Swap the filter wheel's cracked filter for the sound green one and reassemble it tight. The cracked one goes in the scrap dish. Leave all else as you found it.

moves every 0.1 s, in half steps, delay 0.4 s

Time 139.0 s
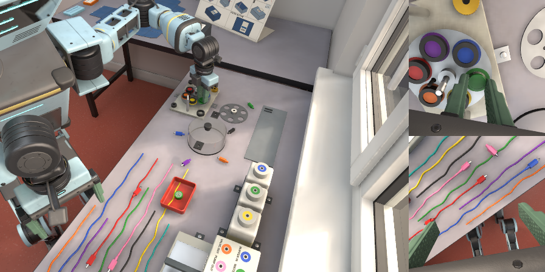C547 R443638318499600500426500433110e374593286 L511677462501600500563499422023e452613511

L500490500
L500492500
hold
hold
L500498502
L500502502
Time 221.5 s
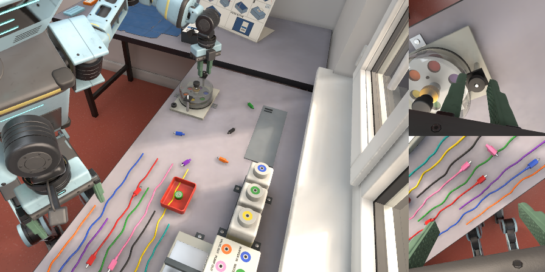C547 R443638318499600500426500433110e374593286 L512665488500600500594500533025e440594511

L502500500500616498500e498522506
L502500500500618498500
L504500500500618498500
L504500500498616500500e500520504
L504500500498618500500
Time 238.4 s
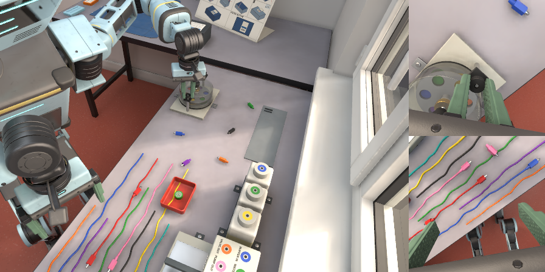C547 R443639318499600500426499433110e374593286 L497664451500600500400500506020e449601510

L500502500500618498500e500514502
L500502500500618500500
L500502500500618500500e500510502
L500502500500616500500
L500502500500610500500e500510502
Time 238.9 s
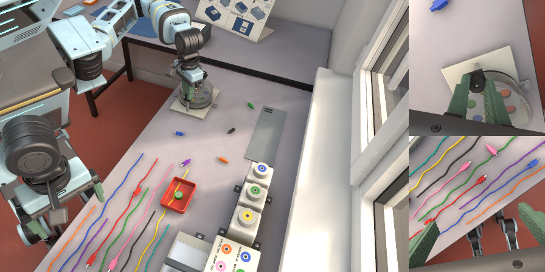C547 R443638318499600500426500433110e374593286 L497664451500600500461500592020e449604511

L500502500500570500500
hold
hold
hold
L500502500500450500510
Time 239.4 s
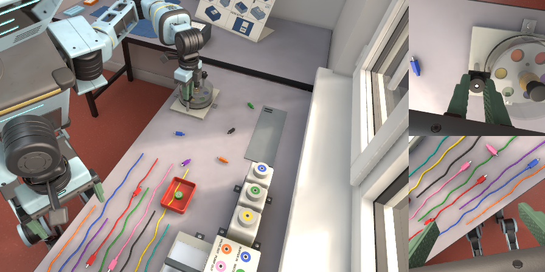C547 R443638318499600500426500433110e374593286 L497664451500600500560500580020e449606511

L500502500500402500500e498494500
L500502500500382500500
L500500500500380500500e498492500
L500500500500384500500
L500500500500384500500e500490498
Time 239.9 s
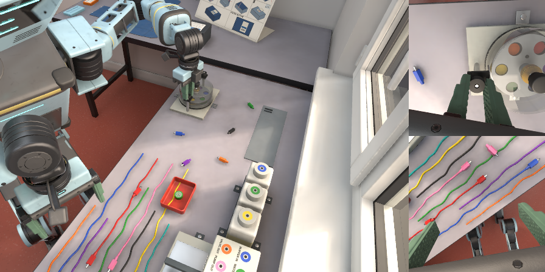C547 R443638318499600500426500433110e374593286 L497665451500600500543500590029e449605511

L500500500500382500500
L500500500500382500500e500492498
L500500500500382500500
L500500498500382500500
L500500500500384500500e500486496
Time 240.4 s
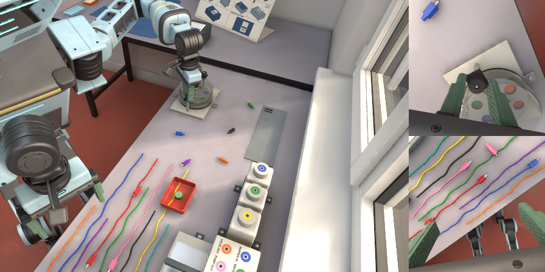C547 R443638318499600500426499433110e374593286 L497665451500600500438500578030e449602511

L500500500500384500500
L500500500498382500500e498490498
L500500500498382500500
L500500500500382500500e500488496
L500500500500382500500
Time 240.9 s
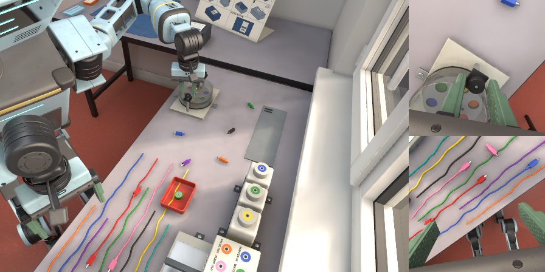C547 R443639318499600500426499433110e374593286 L497665451500600500402500480030e449599510

L500500500500382500500e498486496
L500500500500382500500
L500500500498384500500e500484494
L500498500498382500500
L500500500500382500500e500484494
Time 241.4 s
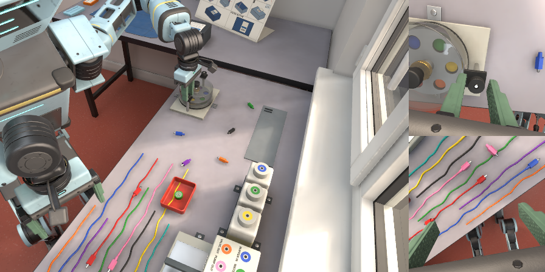C547 R443639318499600500426499433110e374593286 L497665451500600500475500403030e448595509

L500500500500382500500
L500500500498382500500e498482494
L500500500498382500500
L500500500500384500500e500480492
L500500500500398500470
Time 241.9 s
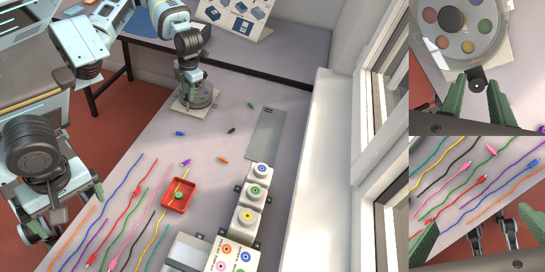C547 R443639318499600500426499433110e374593286 L497665450500600500575500434030e448590507

L500500500500480500500
L500500500500568500500e500516508
L500500500500610500500
L500500500500618500500
L500500500500618500500e500522508
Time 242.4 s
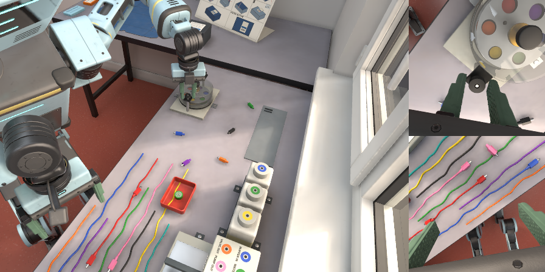C547 R443639318499600500426499433110e374593286 L497665450500600500597500525020e448586505

L500500500500618500500
L500500500500618500500e502522508
L500500500500618500500
L500500500500618500500e502520506
L500500498500616498500
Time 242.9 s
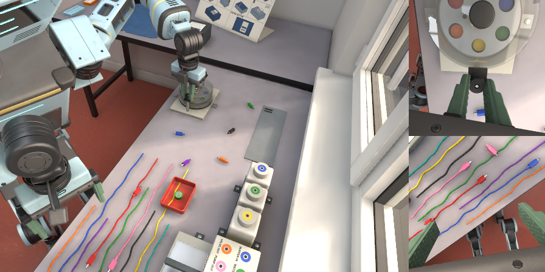C547 R443639318499600500426499433110e374593286 L497665451500600500572500430020e448591508

L500500498500616498500e500516504
L500500498500618500500
L500500498500620500500e502518504
L500500498500616498500
L500500498500618498500e502514502
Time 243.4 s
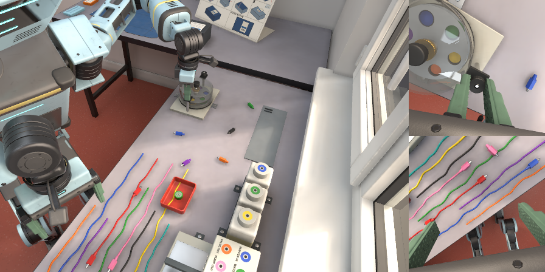C547 R443639318499600500426499433110e374593286 L497665451500600500470500405020e448596509

L500500498500618498500
L500500498500618498500e500516504
L500500498500616498500
L500500498500618498500e502514502
L500500498500618498500
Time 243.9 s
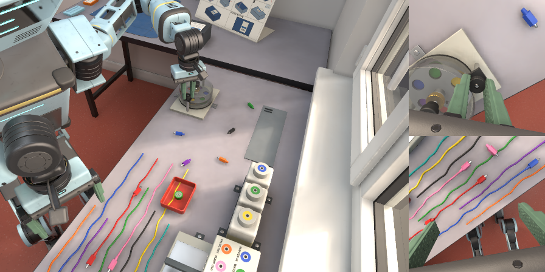C547 R443638318499600500426499433110e374593286 L497665451500600500401500485020e449600510

L500500498500618498500e500512502
L500500498500618498500
L498500498500616500500e500512502
L498500498500618500500
L498500498500618500500e500510502
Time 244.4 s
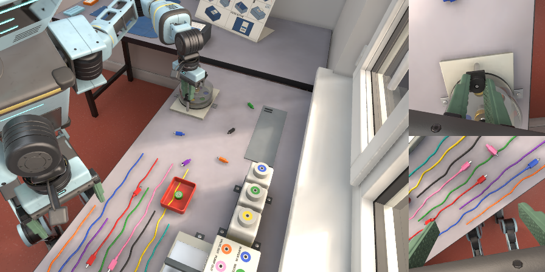C547 R443638318499600500426499433110e374593286 L497665451500600500442500582020e449603511

L498500498500610500500
L498500498500570500500
hold
hold
hold
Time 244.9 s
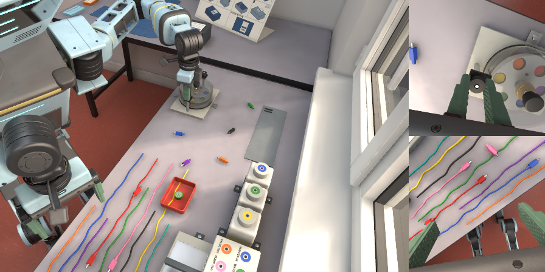C547 R443638318499600500426499433110e374593286 L497665451500600500546500589020e449606511

L500500498500450500510e500504502
L500500498500402500500
L500500500500382500500
L498500502500380500500e496490500
L498500502500382500500
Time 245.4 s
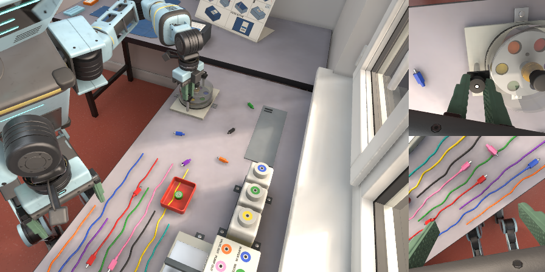C547 R443638318499600500426499433110e374593286 L497665451500600500560500580020e450606511

L500500500500382500500e498492500
L500500500500382500500
L500500500500382500500e500490498
L500500500500384500500
L500500500500382500500e500490498
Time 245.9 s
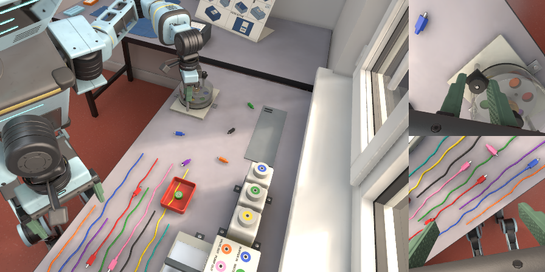C547 R443638318499600500426499433110e374593286 L497665451500600500457500590030e449603511

L500500500500384500500
L500500500498382500500
L500500500498382500500e498488496
L500500500500384500500
L500500500500384500500e502490496
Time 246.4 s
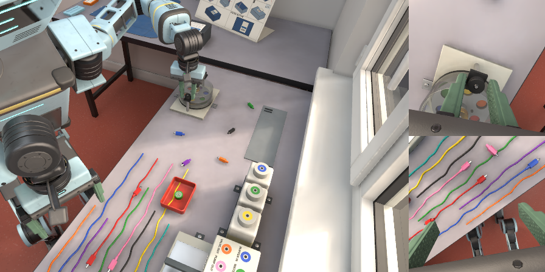C547 R443639318499600500426499433110e374593286 L497665451500600500400500501030e449600510

L500500500500382500500
L500500500498384500500
L500500500498384500500e498484494
L500500500500382500500
L500500500500382500500e500488496
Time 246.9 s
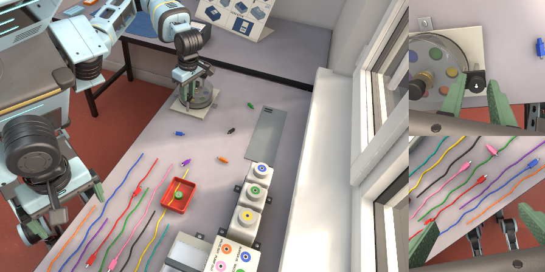C547 R443638318499600500426499433110e374593286 L497665450500600500455500411030e449596509

L500500500498382500500
L500500500498382500500
L500500500500384500500e500482492
L502500500500384500500
L500500500498382500500e500482492
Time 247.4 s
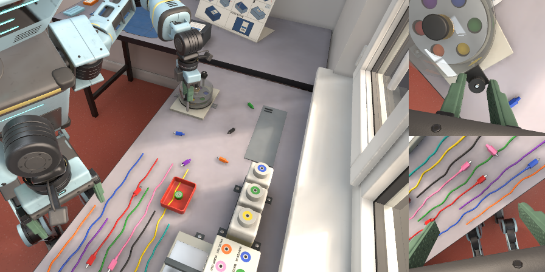C547 R443638318499600500426499433110e374593286 L497665450500600500559500419030e448592508

L500500500498398500470
L500500500500480500500
L500500500500570500500e500516506
L500500500500610500500
L500500500502616500500e504524508
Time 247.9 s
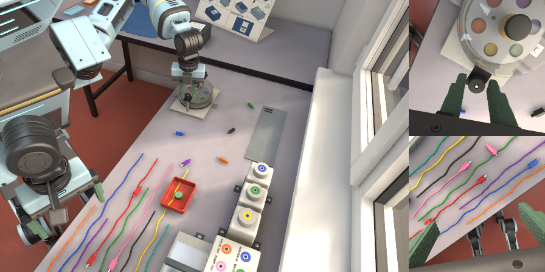C547 R443638318499600500426499433110e374593286 L497665450500600500599500515029e448586506

L500500500502618500500
L500500500500618500500e500520508
L500500500500618500500
L500500500500618500500e500518506
L500500500500616500500
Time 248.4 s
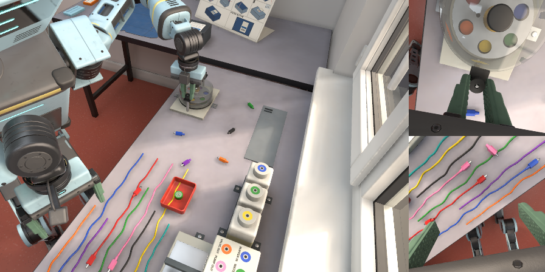C547 R443638318499600500426500433110e374593286 L497665450500600500585500448020e448591507

L500500498500616500500e502518506
L500500498500618500500
L500500498500618500500e502516504
L500500498500618498500
L500500498500618498500e502516502
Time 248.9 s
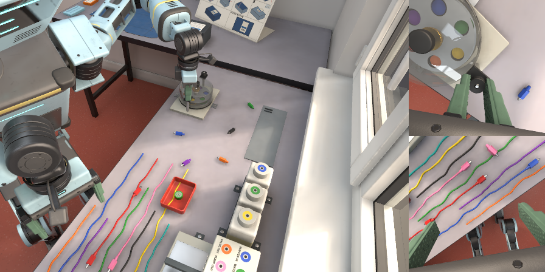C547 R443639318499600500426499433110e374593286 L497665451500600500492500400020e448596509

L500500498500618500500
L500500498500616500500e502516504
L500500498500618498500
L500500498500618498500e502514502
L500500498500618498500
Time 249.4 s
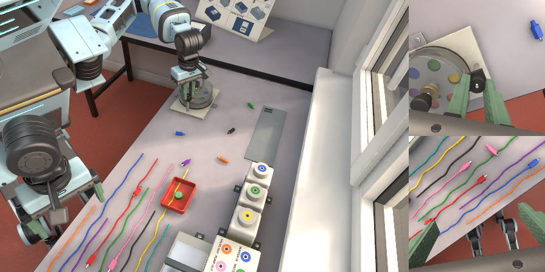C547 R443638318499600500426499433110e374593286 L497665451500600500407500463020e449599510

L500500498500616498500e500512502
L500500498500618498500
L498500498500618500500e502516502
L498500498500618500500
L498500498500616500500
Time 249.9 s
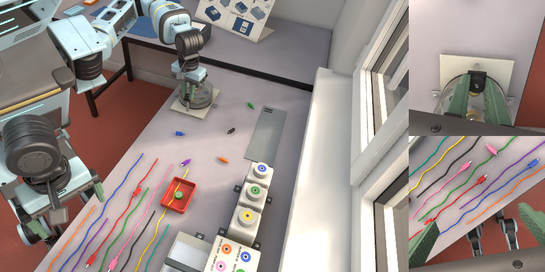C547 R443638318499600500426499433110e374593286 L497665451500600500425500567020e449603511

L498500498500618500500e500510502
L498500498500610500500
L498500498500568500500
L498500498500524500500
L498500498500504500500
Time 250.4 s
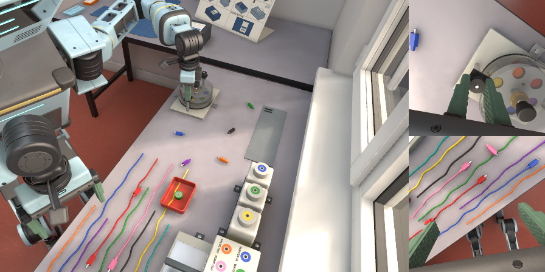C547 R443638318499600500426499433110e374593286 L497665451500600500526500597020e449606511

hold
L498500498500492500510
L498500498500450500500e498500502
L500500500500406500500
L500500502500386500500e498494500
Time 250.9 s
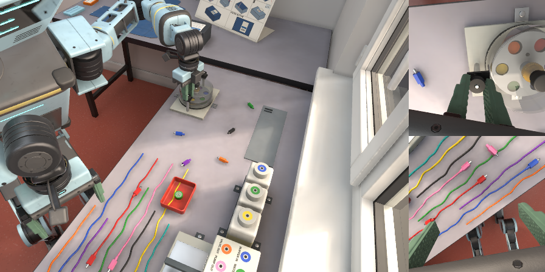C547 R443638318499600500426499433110e374593286 L497665451500600500564500577020e450606511

L500500502500382500500
L500500500500382500500
L500500500500382500500e500490498
L500500500500382500500
L500500500500382500500e500492498
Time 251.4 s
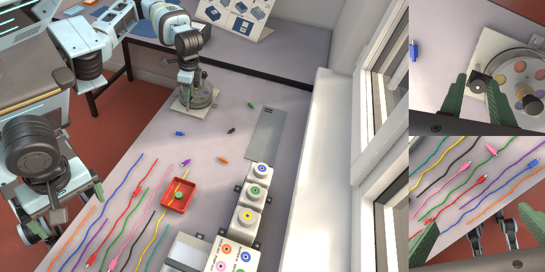C547 R443638318499600500426499433110e374593286 L497665450500600500500500600030e449605511

L500500500500382500500
L500500500500384500500
L500500500500384500500e498492500
L500500500498382500500
L500500500498382500500
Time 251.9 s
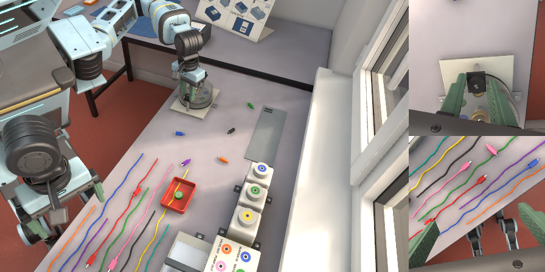C547 R443639318499600500426499433110e374593286 L497665451500600500410500544030e449601510

L500498500500382500500e500486496
L500500500500384500500
L500500500500384500500e500488496
L500500500500382500500
L500500500498382500500e498486496
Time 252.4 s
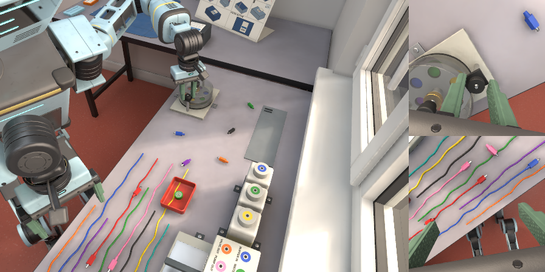C547 R443638318499600500426499433110e374593286 L497665451500600500421500439030e449598510

L500500500498384500500
L500500500500384500500e500486496
L500500500500382500500
L500500500498382500500
L500500500498384500500e498484494
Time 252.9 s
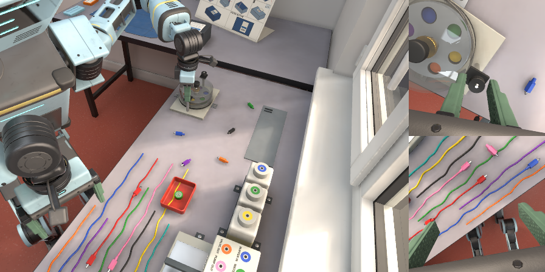C547 R443638318499600500426499433110e374593286 L497665450500600500519500402030e448594508

L500500500500384500500
L500500500500384500500e502482492
L500500500500398500470
L500500500500480500500
L500500500500568500500e500516506
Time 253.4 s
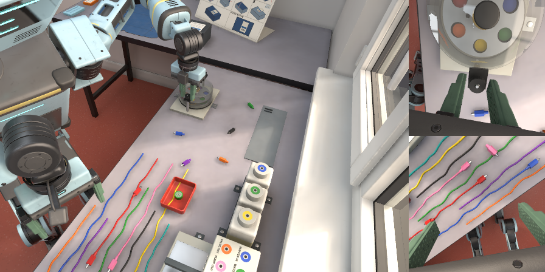C547 R443639318499600500426499433110e374593286 L497665450500600500596500472030e448589506

L500500498500610500500
L500500498500618500500
L500500498500618500500e500522508
L500500498500618500500
L500500498500618500500e502522508
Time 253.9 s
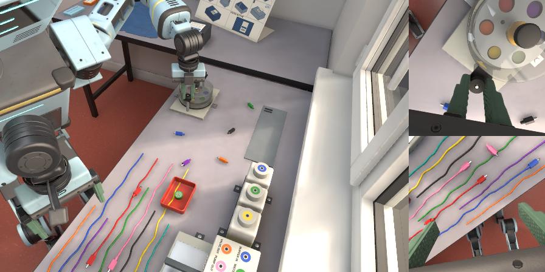C547 R443639318499600500426499433110e374593286 L497665451500600500599500490019e448589507

L500500498500618500500
L500500498500618500500e502518506
L500500498500618500500
L500500498500618500500e502518504
L500500498502618500500
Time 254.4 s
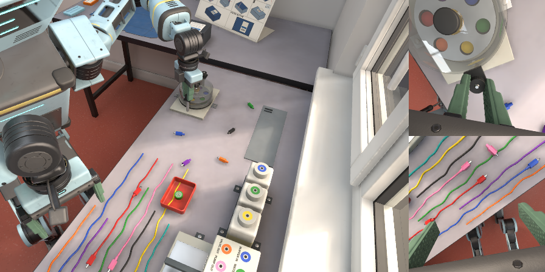C547 R443638318499600500426500433110e374593286 L497665451500600500535500406019e448594509

L500500498502616500500e504516504
L500500498500618500500
L500500498500618500500e502516504
L500500498500618498500
L500500498500616500500
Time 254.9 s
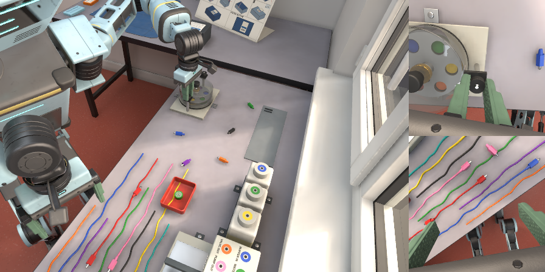C547 R443638318499600500426499433110e374593286 L497665451500600500432500427019e449598510

L500500498500616500500e500514504
L500500498500618500500
L500500498500620500500e500514504
L500500498500618500500
L500500498500616500500e502512502
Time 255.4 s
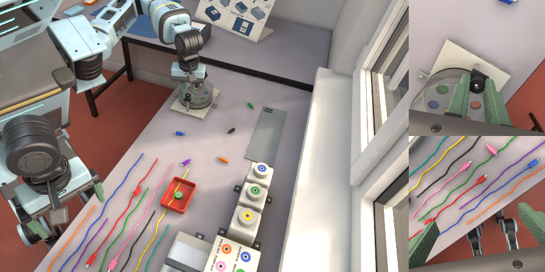C547 R443638318499600500426499433110e374593286 L497665451500600500404500528019e449602510

L500500498500618500500
L500500498500618500500e502512502
L500500498500616500500
L500500498500610500500e502512502
L500500498500568500500
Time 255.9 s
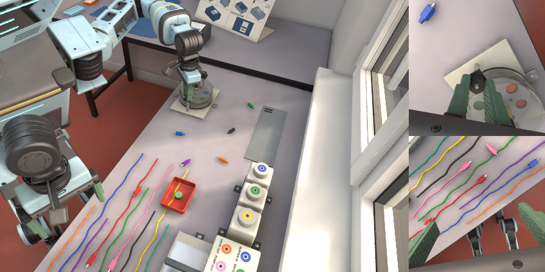C547 R443638318499600500426499433110e374593286 L497665451500600500483500599019e449605511

L500500498500524500500
hold
hold
L500500498500450500510
L500500498500400500500e498492500
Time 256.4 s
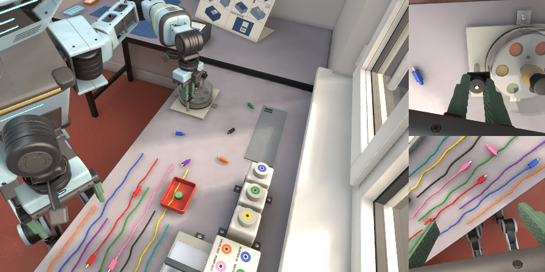C547 R443638318499600500426499433110e374593286 L497665451500600500563500578019e450607511

L500500500500380500500
L500500500500380500500e500494498
L500500500500380500500
L500500500500382500500
L500500500500382500500e500490498
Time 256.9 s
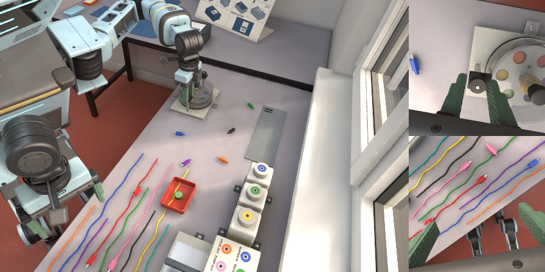C547 R443639317499600500426499433110e374593286 L497666450500600500522500598029e449605511

L500500500500382500500
L500500500500382500500e500490498
L500500500500382500500
L500500500500382500500e498492500
L500500500498382500500
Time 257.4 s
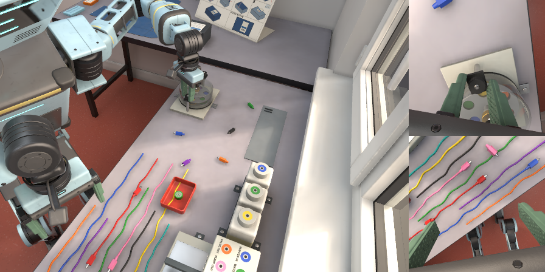C547 R443638318499600500426500433110e374593286 L497665450500600500421500561029e449602511

L500500500498382500500
L500500500500382500500e500486496
L500500500500382502500
L500500500498382500500e500488496
L500500500500382500500
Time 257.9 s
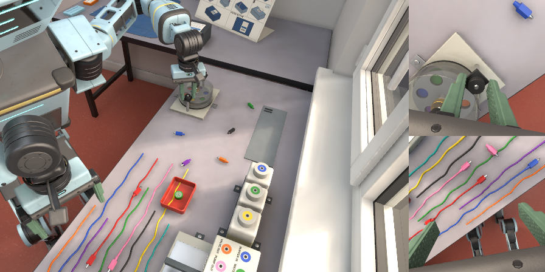C547 R443639318499600500426499433110e374593286 L497666450500600500410500456029e449599510

L500500500500382500500e500486496
L500500500498382500500
L500500500498384500500e496486496
L500500500500382500500
L500500500500396500471
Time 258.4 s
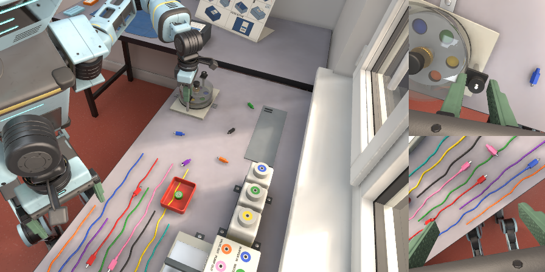C547 R443638318499600500426499433110e374593286 L497666450500600500500500400029e449595509

L500500500500478500500e500498500
L500500500500562500500
L500500500500602500500e500520508
L500500500500610500500
L500500500500612500500
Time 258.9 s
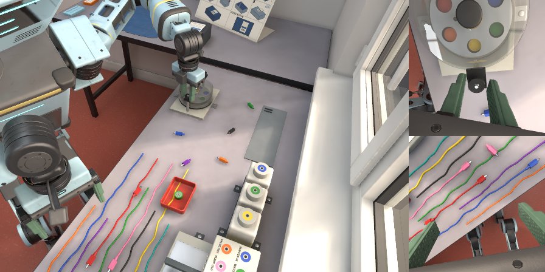C547 R443638318499600500426499433110e374593286 L497666450500600500583500444021e448591507

L500500500500610500500e502518504
L500500498500610500500
L502500498500610500500e502516504
L500500498500610500500
L500500498500610500500e502516504
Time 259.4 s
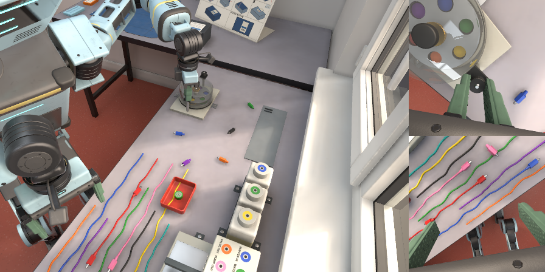C547 R443638318499600500426499433110e374593286 L497666451500600500502500400019e448595509

L500500498500612500500
L500500498500610500500
L500500498500610498500e500512502
L500500498500610498500
L500500496500610498500e502514502
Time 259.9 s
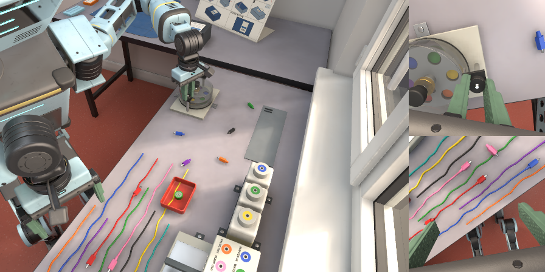C547 R443638318499600500426499433110e374593286 L497666451500600500415500447019e449599510

L500500496500610498500
L500500498500610500500e502514502
L500500498500612500500
L500500500500614500500
L500500500500612498500e500512502
